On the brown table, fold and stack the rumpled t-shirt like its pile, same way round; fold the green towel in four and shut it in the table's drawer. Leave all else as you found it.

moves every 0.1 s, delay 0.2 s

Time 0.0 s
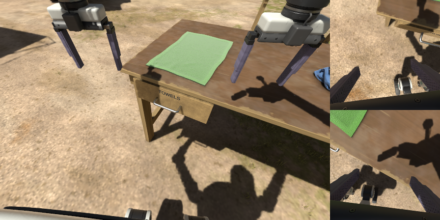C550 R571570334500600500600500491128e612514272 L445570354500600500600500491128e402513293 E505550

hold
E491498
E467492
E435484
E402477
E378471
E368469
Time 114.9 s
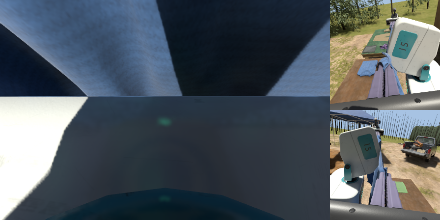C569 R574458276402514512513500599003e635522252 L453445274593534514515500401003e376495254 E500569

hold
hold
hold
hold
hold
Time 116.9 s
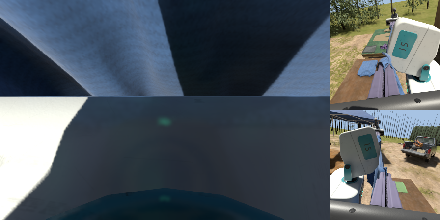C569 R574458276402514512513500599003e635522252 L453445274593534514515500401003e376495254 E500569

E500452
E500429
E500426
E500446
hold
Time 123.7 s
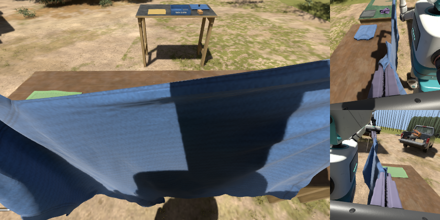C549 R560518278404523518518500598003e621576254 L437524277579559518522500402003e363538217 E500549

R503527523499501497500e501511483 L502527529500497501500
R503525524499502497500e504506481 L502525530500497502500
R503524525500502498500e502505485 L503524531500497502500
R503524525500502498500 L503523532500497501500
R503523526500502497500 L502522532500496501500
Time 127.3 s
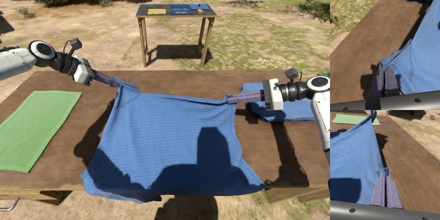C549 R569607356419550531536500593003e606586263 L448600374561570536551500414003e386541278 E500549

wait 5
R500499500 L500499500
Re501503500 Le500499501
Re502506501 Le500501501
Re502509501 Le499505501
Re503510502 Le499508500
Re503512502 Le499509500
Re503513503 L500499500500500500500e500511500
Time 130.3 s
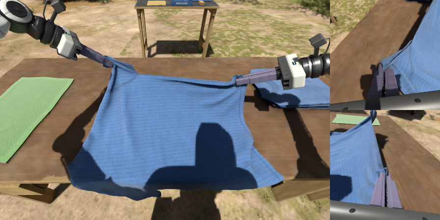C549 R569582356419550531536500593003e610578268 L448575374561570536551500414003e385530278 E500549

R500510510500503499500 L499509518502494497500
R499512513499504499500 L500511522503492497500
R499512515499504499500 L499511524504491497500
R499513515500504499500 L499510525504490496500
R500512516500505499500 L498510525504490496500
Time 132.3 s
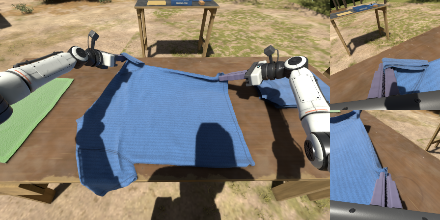C549 R568603392434553553563500578003e595573283 L449593422538542582591500458003e411551294 E500549

hold
hold
L500500501
R501500501
hold
hold
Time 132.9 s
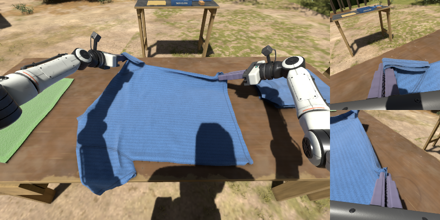C549 R568604393435553554563500577003e595573284 L449593423538541583591500459003e412551294 E500549

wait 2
R501500500 L499499500
R501498500500499500500 L499494498500501500500
R500495500 L500486496499502501500
R500492499501498500500 L500478494498504501500e490481499
R500491498501497500500 L499471491498506501500
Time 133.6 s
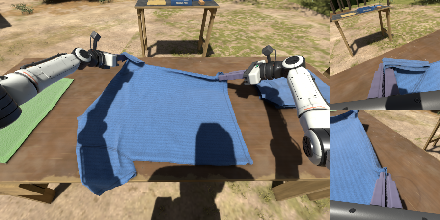C549 R568603393434553553563500578003e595572284 L449591422539542582590500457003e410549294 E500549

R500490498500496500500 L500469489498507501500
R499489498500497500500 L500470488498506501500
R499489498500497500500 L500470487498506501500
R500490497500496500500 L500470486498507502500
R499489496500496500500 L500471484497509502500
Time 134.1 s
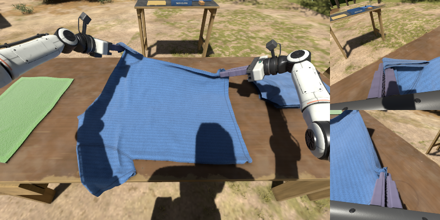C549 R568598392431553549558500581003e595568286 L449576417546545576585500448003e403539292 E500549

R499490495500496500500 L500473483496510502500e496484496
R498490494500496499500 L499473482496509503500e497483498
R498490493500495499500 L500473480497509503500e496483498
R497489491500495500500 L500474479497510503500e497484496
R496489490500496500500 L500476479497509502500e498486498
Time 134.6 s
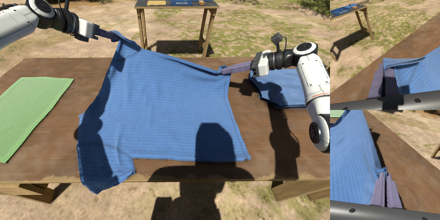C549 R567592389427553544551499586003e595564288 L449561408555552565576501435003e400530290 E500549

R497492492500497500500 L500481482497507502500e498489497
R498494494499497500500 L499487487498506502500e500492499
L500493493
hold
hold
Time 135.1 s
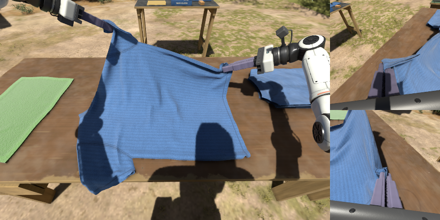C549 R566587385425553539546500589003e596563288 L449551399561558554566501425003e399524288 E500549

hold
hold
hold
hold
hold
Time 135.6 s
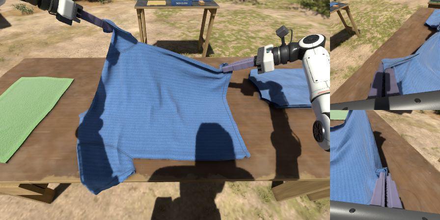C549 R566587385425553539545500589003e596563288 L449550398561557554566501425003e399524288 E500549

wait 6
R500499498 L499497494499502500500
R499499497500498500500 L498494487499505501500
R499498495501497500500 L498491480499507501500
R498497494500497500500 L498491474498509501500
R499498492500496500500 L497492471498511502500
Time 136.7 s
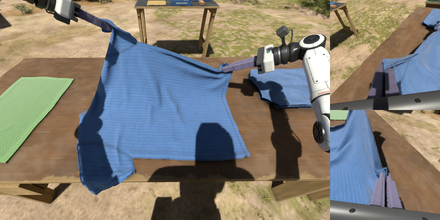C549 R565587384424553537544500590003e596563288 L448549395563559551562501422003e397524286 E500549

R499497492500496500500 L498494470498511502500
R499498492500497500500 L498496470498510502500e489496490
R498498491500496500500 L498497470499509501500e487495489
R498498491500496500500 L498498470499509501500e487499488
R498497492500497500500 L498499471499509501500
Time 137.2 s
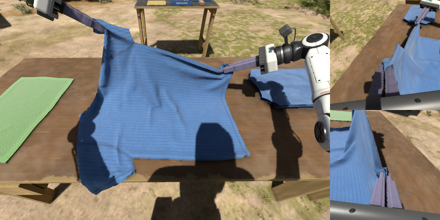C549 R564585379421552532537500593003e597564287 L447545377569562536546500411003e390522281 E500549

R499498493500497500500 L498499476499507501500
R500500495 L499500483499505501500
R500500497 L499500491
hold
L500500500500501500500
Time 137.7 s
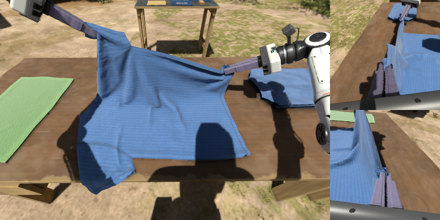C549 R564584376420552529534500594003e598565286 L447545366572564528536500407003e385522276 E500549

hold
hold
hold
R500500500500499499500
hold
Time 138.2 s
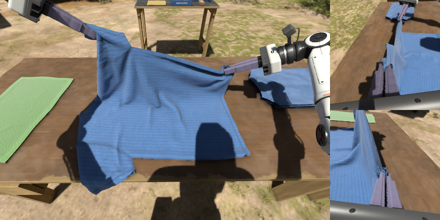C549 R564584376420552529534500594003e598565286 L447545366572564527535500406003e386522277 E500549

hold
hold
hold
R497496496500500501500 L495497497500499500500
R493490491500499501500 L490494495500498501500
R488484486501498502500 L485490492499497501500
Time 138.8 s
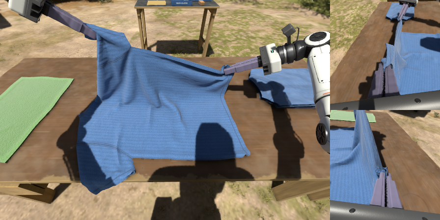C549 R564584376420553528533500594003e598565286 L447545366572564527536500407003e385522276 E500549

R485480482501497503500 L481489490499496502500
R484480480501497503500 L479488489499496502500
R483478480501497503500 L480488489499496502500
R483479480500497503500 L480488490499495502500e492492487
R483479480500497503500 L480488489499496502500
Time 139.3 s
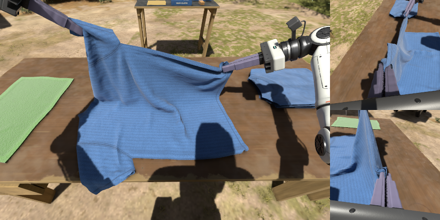C549 R556575367417549526530499595003e600572281 L437539361568567531542500409003e380520270 E500549

R484478480501497503500 L480488489499496502500
R484479481501497503500 L480489490498496502500
R487483485500497503500 L484491492499496502500
R491489489 L489493494
R495494495500499501500 L494496497500499500500
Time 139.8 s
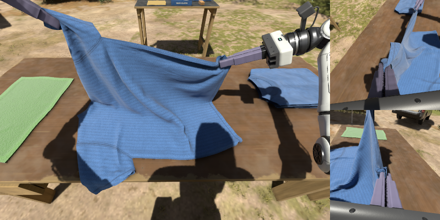C549 R547562356413544523525500597003e599575279 L426533355562570536550500414003e377517264 E500549

hold
R500500500
hold
hold
hold
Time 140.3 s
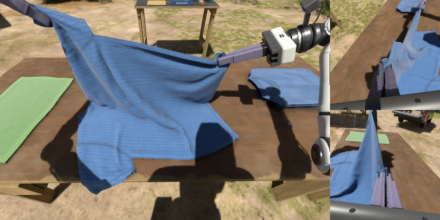C549 R545561355412543522524500597003e599576279 L424532354561570536551500414003e376517263 E500549

R501500500500499500500
hold
R500500500
hold
hold
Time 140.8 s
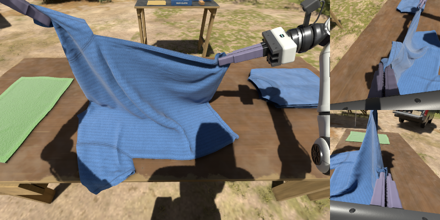C549 R545561355412543521524500597003e599575279 L424532354561570536551500414003e376517263 E500549

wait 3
L502493499500499500500
L505486497500498499500
L508478495501497498500
L510473495502496497500
L510471495502496497500e500491495
L510471494502497497500e500491494
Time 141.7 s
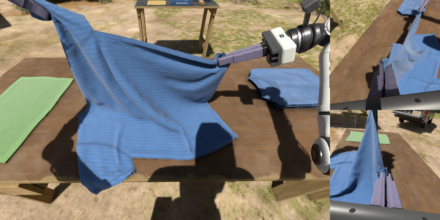C549 R545561355412543521524500597003e599575279 L428523353561568540555500416003e376515262 E500549

L508476495502497497500e500493496
L506484497e500497496
L503492499501499499500
L501497500
hold
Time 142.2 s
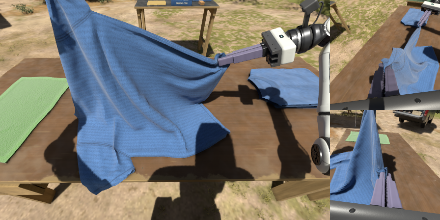C549 R545561355412543521524500597003e599576279 L432513351562565544558500419003e377512260 E500549

hold
hold
hold
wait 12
R501497498 L500500498500500503500
R502494496 L501501497500500507500
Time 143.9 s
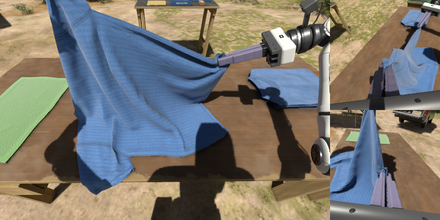C549 R545561355412543521524500597003e599576279 L432513351562565545559500419003e377512260 E500549

R503491493501500501500 L501502495499501512500
R503488492501499501500 L501502494499501515500
R504487491500499501500 L501502493500501516500
R503487491500499501500 L501502493500501516500
R503487491 L501502493499501516500
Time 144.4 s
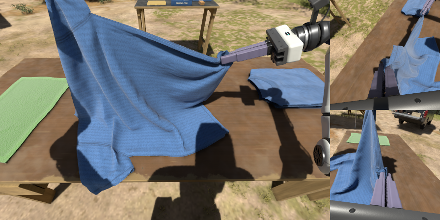C549 R547556351412541521523500597003e601575278 L432514348546577543556513418003e380507262 E500549

R503487492500499501500 L501502493499502517500e512483503
R504487491500499501500 L501502493500502517500e511484501
R504487491500499501500 L500501493500501516500e511486502
R503487491501499501500e507496497 L500501493500501516500e511487503
R503487491501499502500e511494495 L501501494499502517500e512487503
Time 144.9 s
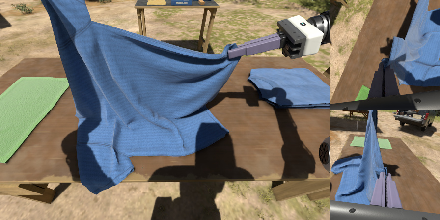C549 R549548346411540520522500597003e603573278 L432515344521588542547528416003e386498264 E500549

R503487491e513493494 L501501494499502517500e513487503
R503487491500499501500e510493496 L501501493500502516500
R503487492500499501500 L500500493500501516500
R503487491500499501500 L500499493499501516500
R504488491500499501500 L501500494499502516500
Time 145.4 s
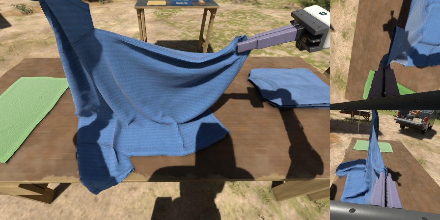C549 R550541342410538520521500598003e608570276 L433515340494591541534540415003e393491265 E500549

R504487491500499502500 L501499494500502516500e514485498
R503487491 L500499493500501517500e516481494
R503487491 L501499493500501516500e517481493
R503487491501499501500 L501499494499502516500e518483494
R503488492e508494496 L501498494499502516500e517486497
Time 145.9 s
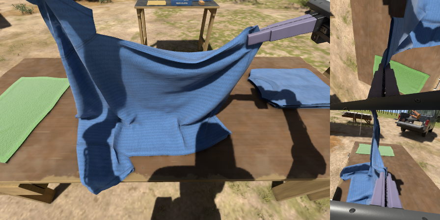C549 R552535337409536519520500598003e610568276 L433515337469586540519547414003e401483264 E500549

R503490494e510493494 L501498495500501513500e513491499
R502492495500499501500e508494495 L501499496500501509500
R501496497
hold
L500500500500500500500
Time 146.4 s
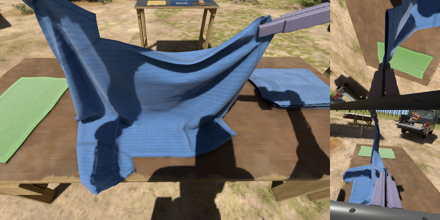C549 R553530334408534518519500598003e613565274 L433515334451577541505549413003e408478263 E500549

hold
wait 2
R499500500
hold
L500501500
hold
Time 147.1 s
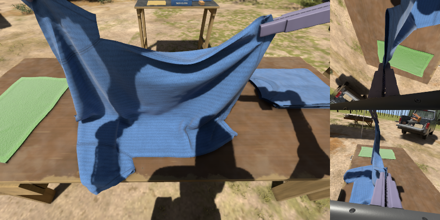C549 R553530334408534518519500598003e613565274 L433515334451577540505549413003e408478263 E500549

hold
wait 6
R500499500 L500499500
R500495500e501495500 L500494500e501495500
R500488500e501488499 L500487500e501487500
R500480499e500481500 L501481500e501481500
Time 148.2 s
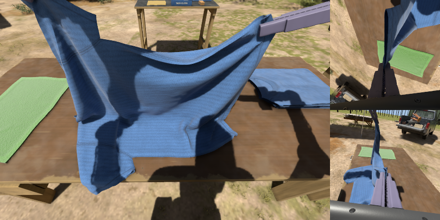C549 R553529334408534518519500598003e613565274 L433514335451577540505549413003e408478263 E500549

R500475499e500477502 L500476500e502479500
R500476500e500478502 L500476500e501480500
R500480500e500480500 L500479500e500480500
R500480500e500481500 L500480500e500480500
R500480500e500481500 L500480500e500480500
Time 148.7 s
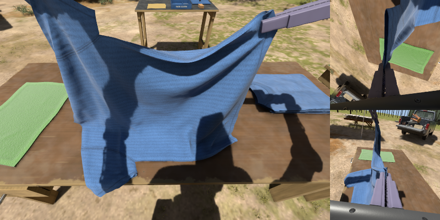C549 R553528333408534518519500598003e613564275 L433513335451577540505549413003e408478263 E500549

R500481500e500481500 L500480500e500480500
R500481500e500481500 L500481500e500480500
R500482500e500482499 L500483500e499481500
R500487500e500486497 L500488500e498483501
L500495500
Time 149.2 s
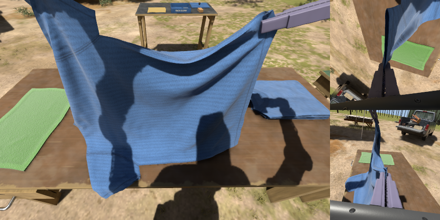C549 R553528334408534518519500598003e613564275 L434513335451577540505549413003e408478263 E500549

hold
hold
hold
hold
hold
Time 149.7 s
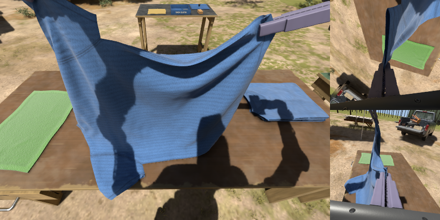C549 R553529334408534518519500598003e613565274 L433515335451577540505549413003e408478264 E500549

hold
hold
R503495495500500501500 L499497495502500500500
R505489490500500502500 L499494490503500499500
R507483485501500503500 L498491485505500497500
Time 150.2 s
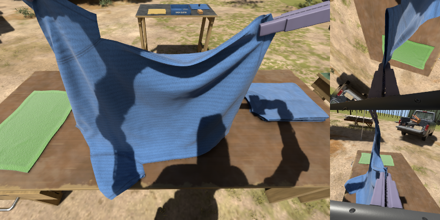C549 R554529333408534518519500598003e614565273 L433514334451577541505550414003e407478263 E500549

R509479482501500504500 L497489482507500497500
R510477481501500505500 L497488480507501497500
R511477480501500504500 L498488480507500497500
R510477480500499504500 L498488480507500496500
R510478481500499505500 L497489480506500496500e487500481
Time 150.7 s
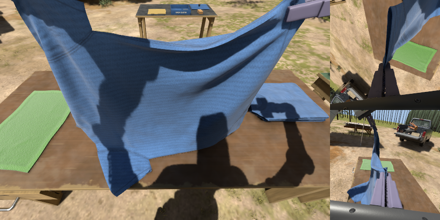C549 R559516322405526520520500598003e617563271 L432508323456573552508561421003e399478254 E500549

R508482484501500504500 L497491484505500497500
R506487489501500502500 L499493489504500499500
R503494495 L500496495
R501498499500499501500
hold
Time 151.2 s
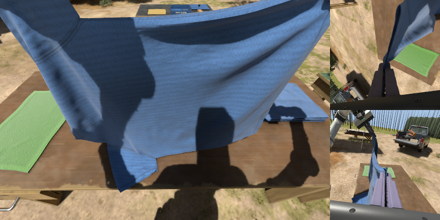C549 R562509316404521519520500598003e619562269 L431504317458570557510566426003e394479248 E500549

hold
hold
hold
hold
hold
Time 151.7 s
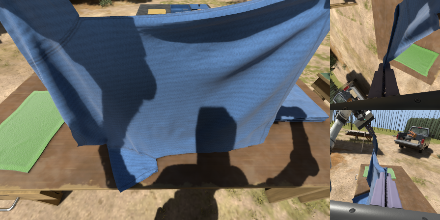C549 R562509316404521519519500598003e619562269 L431504317458571557510566426003e394479248 E500549

hold
hold
hold
hold
hold
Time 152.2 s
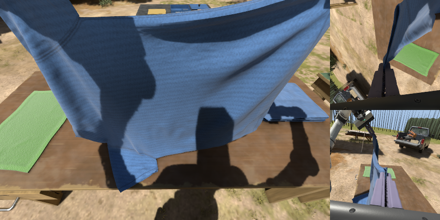C549 R562509316404521519519500598003e619562269 L431504317458571557510566426003e394479248 E500549

L500500499501500499500
hold
hold
hold
hold
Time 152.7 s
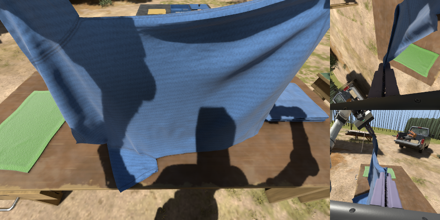C549 R562509316404521519519500598003e619562269 L431504317459571558511567426003e394479247 E500549

hold
hold
hold
hold
hold
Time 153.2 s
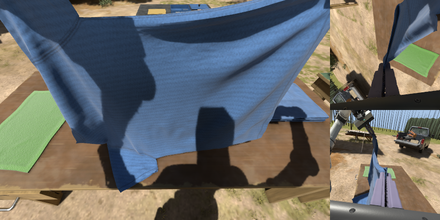C549 R562509316404521519519500598003e619562269 L431504317459571558511567426003e394479247 E500549

hold
hold
hold
hold
hold
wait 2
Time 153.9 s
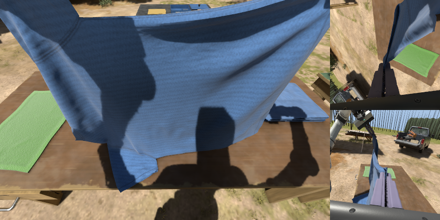C549 R562509316404521519519500598003e619562269 L431504317459571558511567426003e394479247 E500549

hold
hold
hold
hold
hold
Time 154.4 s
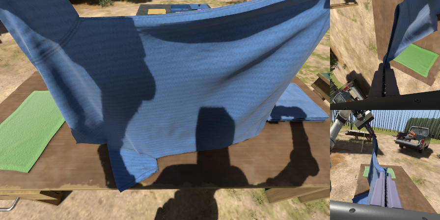C549 R562509316404521519519500598003e619562269 L431504317459571558511567426003e394479247 E500549

hold
hold
hold
hold
hold
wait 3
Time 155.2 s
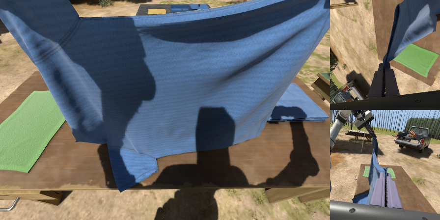C549 R562509316404521519519500598003e619562269 L431504317459571558511567426003e394479247 E500549

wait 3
R501504494 L501502501
R502509487500500499500 L502506503
R504515481499500498500 L504510505
R505519477499500498500 L506512506
R505522476499499498500 L507515508
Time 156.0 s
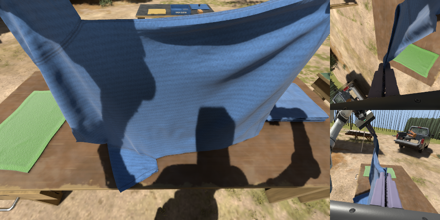C549 R563513311404522520520500598003e621565265 L432507318459571558511567426003e394479249 E500549

R505525478499499497500e505517476 L507517510
R505528485499499497500e506515473 L508520513
R506530492499500497500e503514476 L509523516
R506531499499501497500e503511477 L509524519
R506531505499501496500e503508480 L508525519
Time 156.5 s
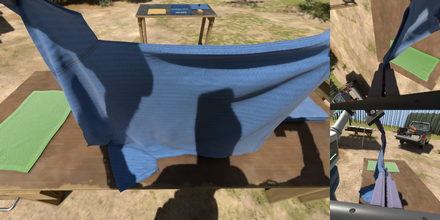C549 R566528302406526520521500598003e623575252 L436517324459571558511567426003e397480255 E500549

R505529509499501496500e500508488 L508524520
R505527512499502497500e498508492 L507524521501500499500
R505526515499502497500e503502488 L507523522
R505525518500502497500e505498489 L506522523
R504524520500502497500 L506522523500500500500
